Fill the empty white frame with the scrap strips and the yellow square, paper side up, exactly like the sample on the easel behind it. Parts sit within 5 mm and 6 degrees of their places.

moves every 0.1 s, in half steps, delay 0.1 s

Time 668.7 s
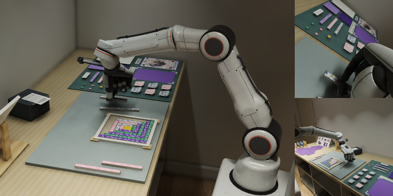C526 R471682625501600500518500598000t524549655i526579657m509562591r486559581l469559573e562591553

R502490432499436501500
R502492432499436501500
R502494432499434501500
R500498431499434501500
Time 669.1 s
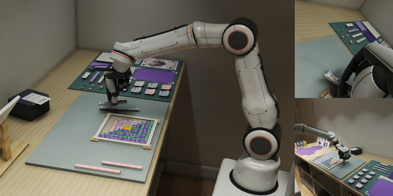C526 R471680610501600501469500595001t524549655i526579657m509564589r486560580l469560572e577583546

R500502431496434501500
R502504432496436501500
R502506438496440501500
R502506443496446501500
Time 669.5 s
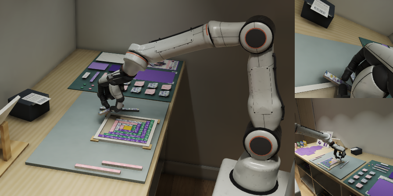C526 R470681595501600501428500570001t524549655i526579657m509564589r486560580l469560572e588580542

R502508449496450501500
R501510450496452501500
R499510458496458501500
R499512466496468501500
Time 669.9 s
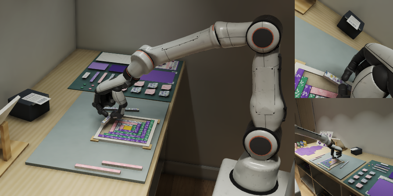C526 R470683584501600501407500537001t524549655i526579657m509564589r486560580l469560572e592579541

R501512479497480503500
hold
hold
hold
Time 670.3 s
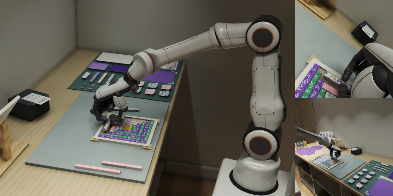C526 R470685579500600501402499521001t524549655i526579657m509564589r486560580l469560572e592579541

hold
R500506500499498499500
R497510500
R500510500t501508496i501494498r500501499
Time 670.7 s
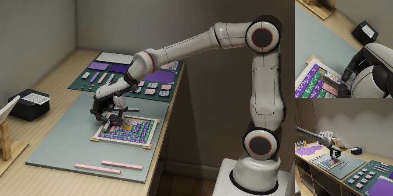C526 R470685579500600500402500521001t524549655i526579657m509564589r486560580l469560572e591579541

R503506500
R507504498
R508502497
R508500494
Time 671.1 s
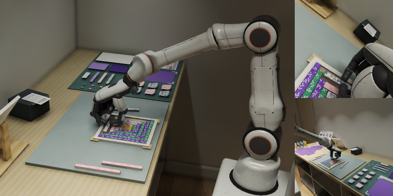C526 R470688579500600500402500521001t524549655i526579658m509564589r486561579l469560572e590579542

R506500494
R504498496
R503498500
hold
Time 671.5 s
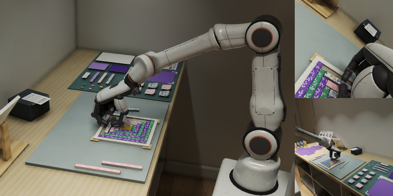C526 R471688578500600500402500521001t524549655i526579658m509564589r486561579l469560572e592579541

hold
Rt501505498i501495498
R501500499t500502499i500498499
Rt500499500i500501500
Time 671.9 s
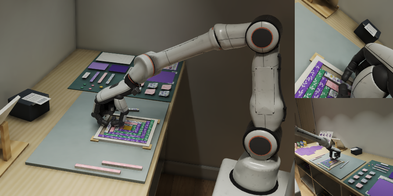C526 R471688578500600500402500521001t524549655i526579658m509564589r486561579l469560572e592579541

R503496500t500498500i500502500
R501492501t500497500i500503500
R501486501t500494500i499508499m500499505r500499502l500499502
R501482501t500491500i498511499m500499508r500497509l501497507
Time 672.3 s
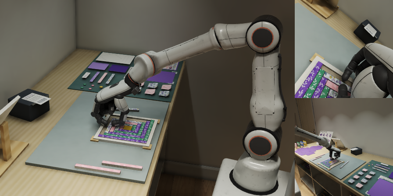C526 R471687578500600500402500521005t524547655i526582658m509564589r486561579l469560572e592579541

R503478497500498500500t500494500i499509499m499499508r500499507l500498505
R505476483500488500500t500499500m499500509r500499504l501498507
R508474469500476500500m500499508r500500503l501499506
R515478450500462500500m500498506
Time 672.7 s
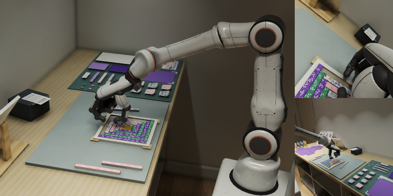C526 R472682575500600500401500514015t524541655i525592657m509563600r486559587l469556580e594579540

R520486433497450500500m500500503r500500503
R524490420497440500500m500500502r500500503l501500502
R524492415497434500500r500500503
R525498413497434500500
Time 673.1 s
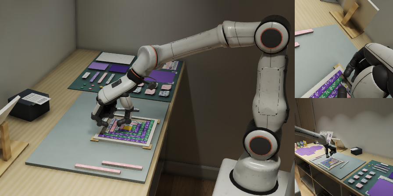C526 R476679561500600501403500476014t524542655i525592657m509562605r486558591l470556584e597578539

R525502410496432499500r500499502
R525506410496432499500
R525510413497432497500
R525512413497434497500
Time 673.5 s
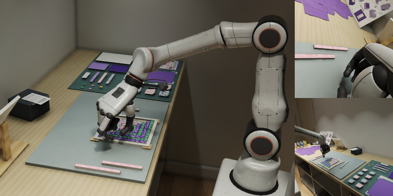C526 R481680541499600502427500432013t524542655i525592657m509561605r486557593l470556585e595579539

R525516410494434497500
R524518418494438497500
R521520429497446497500
R517520447497460497500
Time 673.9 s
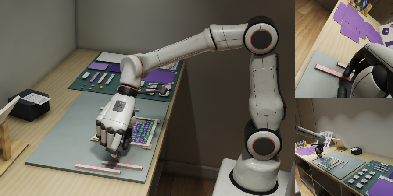C526 R486684523499600501466501406013t524542655i525592657m509561605r486557593l470556585e588580539

R512520464497472497500
R505514483499486499500
hold
R503500500497500500500
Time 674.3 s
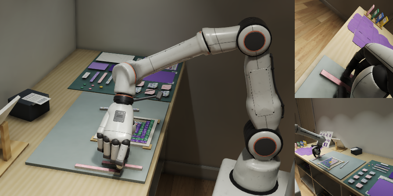C526 R488687516500600501484501401013t524542655i525592657m509561605r486557593l470556585e582581538

hold
hold
R501502501t500501500i500498500
R504506501t500504500i500495500
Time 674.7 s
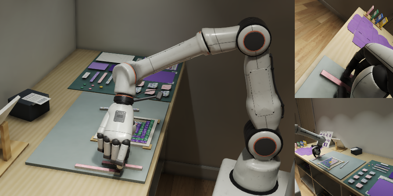C526 R488687516500600500483500401013t524542655i525592657m509561605r486557593l470556585e582581538

R504508501i500495500
R503508500i501494500
R501506501t501502500i501494500
Rt501502500i501494500
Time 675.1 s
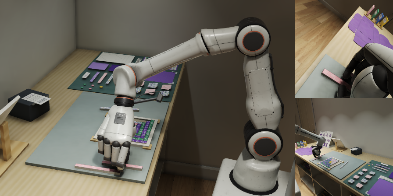C526 R489689516500600500483500401007t524546655i525586657m509561605r486557593l470556585e582581539

R501500501t500503500i500494500
R500500500t500503500i501494500
Rt500504500i501494500
Rt500504500i500500499
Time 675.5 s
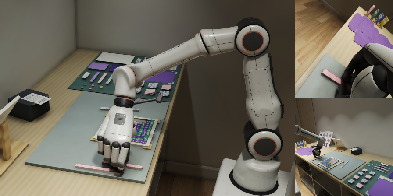C526 R488690516500600500483500401000t524549655i526579657m509561605r486557593l470556585e581581539

Rt500501499i500498498
Rt500503498i500496497m500500498r500500499l500500498
Rt501504497i501493497m500499495r500500496l500500496
R501498501t501506497i501493497l501500496
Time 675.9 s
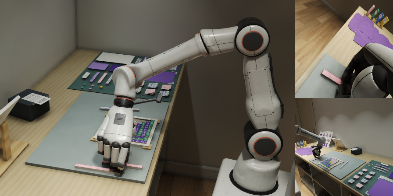C526 R488690516500600500483500401000t524549655i526579657m509562604r486557593l470556584e581581539

Rt501507497m500500495r500500496l501501496
Rm500500495r500500496l501501496
R501498501r500500496
Rm500500496r500501496l500501497
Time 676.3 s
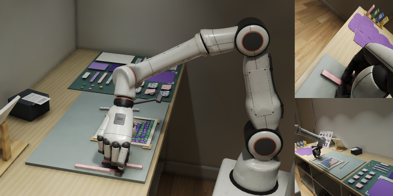C526 R488690516500600500483500401000t524548655i526578657m509561598r486557587l470557579e581581539

Rm500500496r500501496l500501497
R501498501
R501496501m500500496r499501496l500501497
R501494501
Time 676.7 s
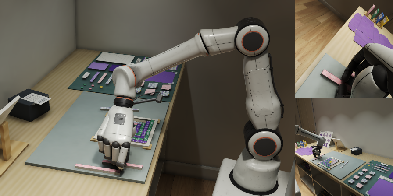C526 R488690517500600500483500401000t524548655i526578657m509561593r486558583l470558575e581581539

R501488501m500501497r499502498l500501498
R501482501
R502474513m500502499r500502499
R502470532
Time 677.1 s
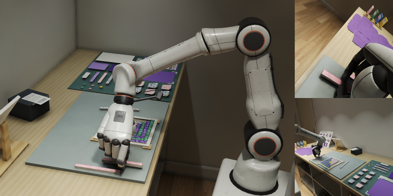C526 R488687517500600500483500401001t524548655i526578657m509562590r486560580l469559573e582581539

R503470564
R503474598501502499500
R505482619
R505488630500502497500
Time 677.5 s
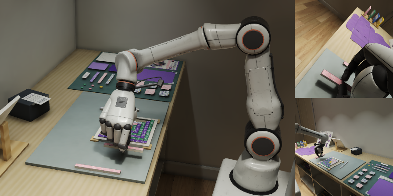C526 R488681533499600500483500402001t524548655i526578657m509563590r486560580l469559573e583581541

R505494633501502499500
R505498633501504499500
R504504634
R504508631503502497500
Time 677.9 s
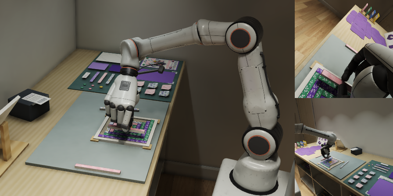C526 R489680561499600499481498402001t524548655i526578657m509563590r486560580l469559573e579583549

R505512624
R505514613504502499500
R504518588
R503520564
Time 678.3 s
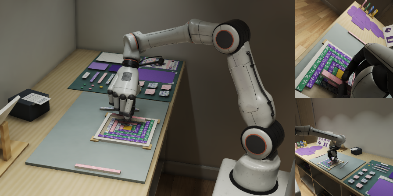C526 R490682587500600499479499402001t524548655i526578657m509563590r486560580l469559573e571588560

R502516535
R502508513
hold
hold
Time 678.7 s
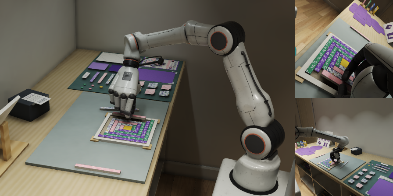C526 R490685594500600500479500402001t524548655i526578657m509563590r486560580l469559573e569591565

hold
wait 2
R503498497
hold
R501498499
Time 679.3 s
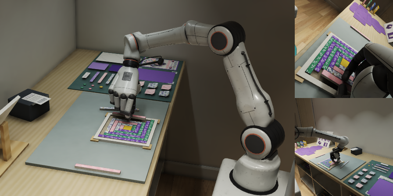C526 R490685593500600500479500402001t524548655i526578657m509563590r486560580l469559573e569591565

hold
hold
R501504499499498501500
R503508497499496501500
R504510499500496500500t501508496i501494498m500501499r499501499l500500499
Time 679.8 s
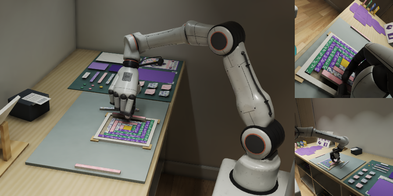C526 R490686593500600500480500402001t524548655i526578657m509563590r486560580l469559573e569591565

R503508497
R501504493
R501502490
R503500491
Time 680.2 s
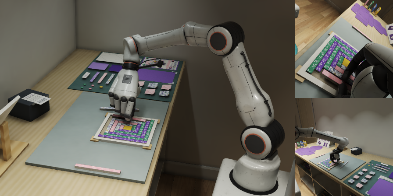C526 R490688592500600500481500402001t524549654i526579658m509564589r485561579l468559572e568592565

R504500493
hold
R503500497
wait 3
Rt500504498i500497498
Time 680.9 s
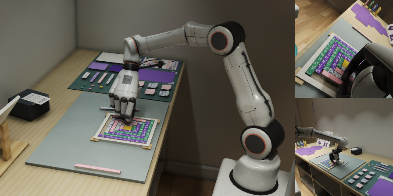C526 R490688591500600500481500402001t524549655i526579658m509564589r485561579l468559572e569591564

Rt500501500i500499500
Rt500499500i500501500
Rt500498500i500502500
R503494500t500497499i500504500
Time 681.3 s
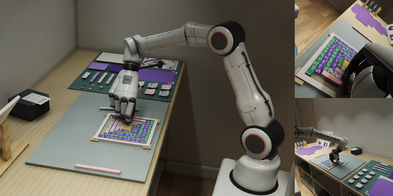C526 R490688591500600500481500402002t524548655i526578657m509564589r485561579l468559572e569591564

R503486500t500497500i499504501
R501480499t500492500i498511500m500498506r500498505l501498505
R501478496i499510499m500497510
R497476480t500497500m499498512r500497510l501497508
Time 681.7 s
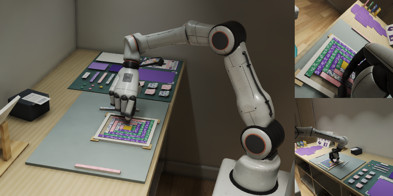C526 R490685591500600500481500402011t524542654i525587658m509563592r485560582l469558574e569591564

R491474458t500501500m499500509l501499505
R482478427m500500506r500500505l501500504
R476484404m500500503r500500503l501500502
R471488389m500500502r500500503l501500502
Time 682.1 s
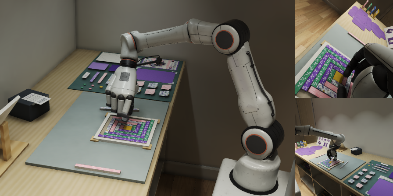C526 R487681579500600500481500402014t524541654i525592657m509561603r486558590l469556581e571588559

R471492383l500500502
R472496385499498501500m500500501r500499502l500500502
R471502386
R470506385l501499501
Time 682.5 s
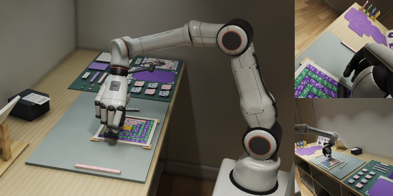C526 R481680554501600501482501402014t524542654i525592657m509561605r486557593l469556584e572586550

R470508382
R471512383
R471514386
R474516394
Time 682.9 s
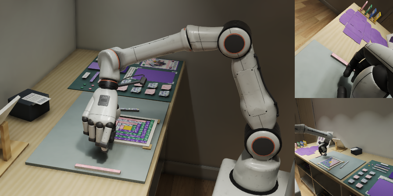C526 R474682529501600501482501402014t524542654i525592657m509561605r486557594l470555584e571585543

R477518408
R483518437
R491516461
R497510483
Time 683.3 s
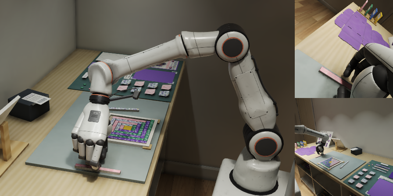C526 R469686511501600501482501402014t524542654i525592657m509561605r486557594l470555584e567587538

hold
R501498501
R501496501499498501500
R501498501
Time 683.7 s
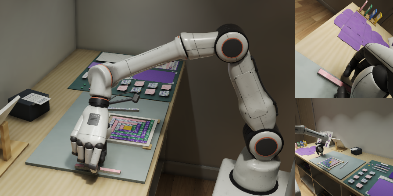C526 R469687509500600500482500402014t524542654i525592657m509561605r486557594l470555584e566587538

hold
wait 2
R503498503
R501498504
hold
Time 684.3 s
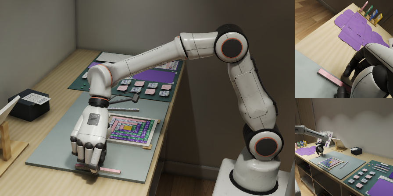C526 R469687509500600500483500401014t524542654i525592657m509561605r486557594l470555584e566587538

hold
hold
R504500501t500505500i500495500
R506504500
R506508500501502501500i500495500
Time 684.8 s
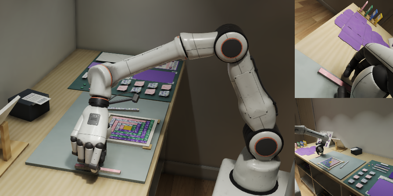C526 R469688510500600500483500401010t524544654i525590657m509561605r486557594l470555584e566587538

R503508500t500502500i500495500
R503506500500500500500t500502500i501495500
Rt500502500i501494500
R501500501t500503500i501494499
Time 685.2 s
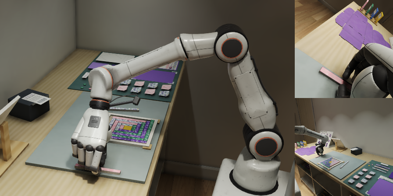C526 R469690510500600500483500402004t524547655i525584657m509561605r486557594l470555584e566587538

Rt500504500i500494500
Rt500504500i500495500
R501498501t500499500i500499500
Rt501502499i501497498m500501500r500501499l500500499
Rt501504497i501495496m500500496r500500496l501501497
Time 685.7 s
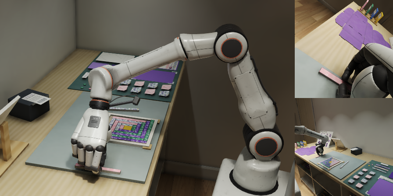C526 R469690510500600500483500402000t524550655i526580658m509561605r486557594l470555584e566587538

R501498501t501506497m500500495l501501496
R501494501i501495497m500500495r500500496l501501496
R501490501t501507497i501494497m500500495r500500496l501501496
R503484500m500500496r500501496
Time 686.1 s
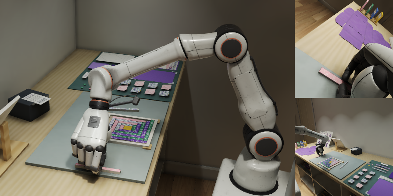C526 R469690510500600500483500402000t524549655i526579656m509562600r486557590l470556580e566587538

R503478503500502500500m500500496r500501496l501501497
R502472518500512500500m500500496r500501496l500501497
R501470537500524500500
R501474562499540501500m500500496r500501496l500501497
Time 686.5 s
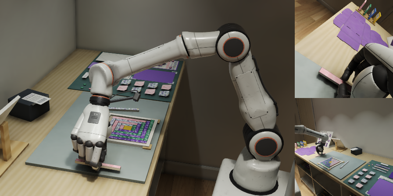C526 R469685511500600500479500402000t524549655i526579656m509562595r486558585l470558576e568586538

R500478583500554500500
R499482596500562500500m500501497r500501497l500501498
R499486599501566501500m500502498r499502498
R500492600501566501500
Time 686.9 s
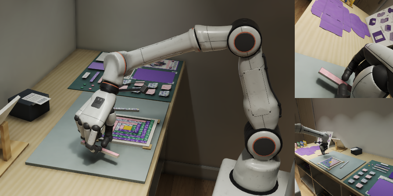C526 R468681528501600499444500417000t524549655i526579656m509562591r486558581l469559573e578582541

R499494602501568501500
R498498603504568501500
R499502599504566501500
R499506599504566501500
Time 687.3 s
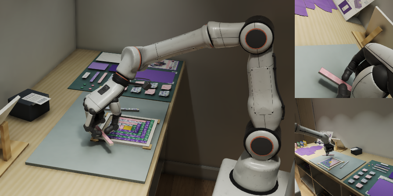C526 R468680550500600498411500454001t524549655i526579656m509564589r486560580l469559573e587580541

R499508599504566501500
R499510591504558501500
R499512579504552501500
R498516559504538499500
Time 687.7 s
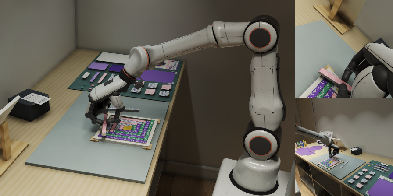C526 R467682570500600498400500500001t524549655i526579656m509564589r486560580l469559573e590580541

R499516535504524499500
R499510518504512501500
R501502504504504501500
hold
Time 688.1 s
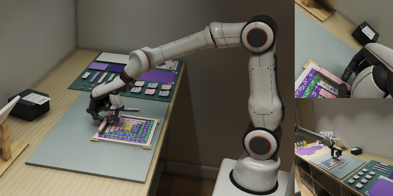C526 R467685580500600499402500521001t524549655i526579656m509564589r486560580l469559573e588580542

hold
hold
hold
hold
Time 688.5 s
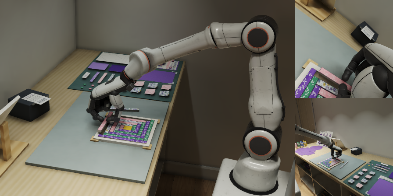C526 R467685580500600500402500521001t524549655i526579656m509564589r486560580l469559573e589580542

R501500499
hold
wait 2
R500502500500496500500
R500508497500494500500
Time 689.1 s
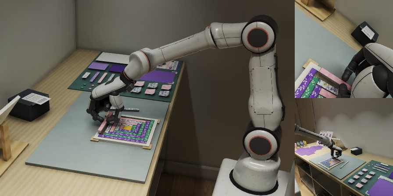C526 R467685579500600500402500521001t524549655i526579656m509564589r486560580l469559573e589580542

R501510499
R503506500
R506502497
R508500494
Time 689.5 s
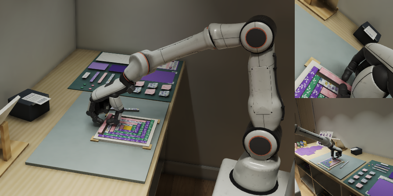C526 R467687579500600500402500519001t524549655i526579656m509564589r486560580l469559573e588580543

R508498494
R507498496
hold
hold
